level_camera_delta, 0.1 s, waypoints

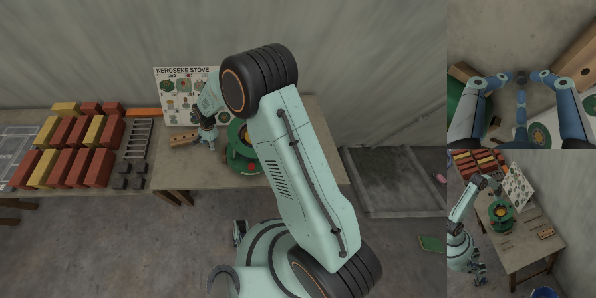R -71 712 408, 0 100 0, -32 -1 95, 35, tips 0 -26 147, 22 13 147, -23 13 147. Base. Head 0 62. Camera 747, 0 89 46, 100 0 0

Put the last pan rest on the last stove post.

R500510500500500499490t500506500i497497500m503498500 E496495
